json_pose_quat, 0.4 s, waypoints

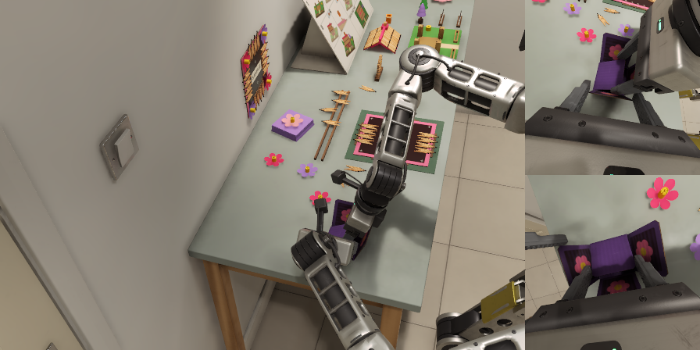R 438 -104 48, 33 -7 -94, -21 -98 0, 76. L 463 -48 77, -13 -69 -71, -98 19 0, 76. Base. Camera 381 715 1056, 20 -68 -70, -97 -21 -8
{"right": {"position": [0.438, -0.104, 0.048], "rotation": [0.017, 0.980, -0.102, 0.172], "gripper": 0.076}, "left": {"position": [0.463, -0.048, 0.077], "rotation": [0.294, 0.588, -0.713, 0.244], "gripper": 0.076}, "base": [0.000, 0.000, 0.000]}

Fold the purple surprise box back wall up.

{"right": {"position": [0.440, -0.105, 0.046], "gripper": 0.073}, "left": {"position": [0.461, -0.048, 0.072], "rotation": [0.305, 0.584, -0.712, 0.246], "gripper": 0.110}}
